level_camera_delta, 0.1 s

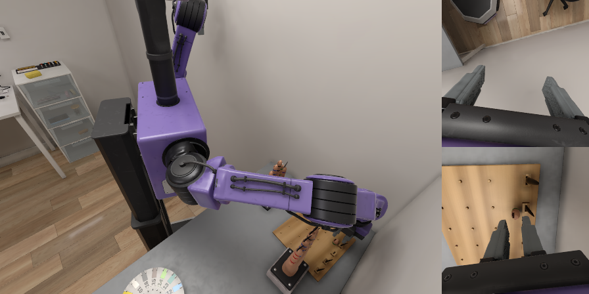R 450 742 349, -1 100 0, 71 1 -71, 24. L -103 218 1080, 0 100 0, -28 0 96, 94. Base. Camera 816, 1 66 75, 100 -1 0

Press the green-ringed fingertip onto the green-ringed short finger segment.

R500501501500500499500 L500500500 B500500500
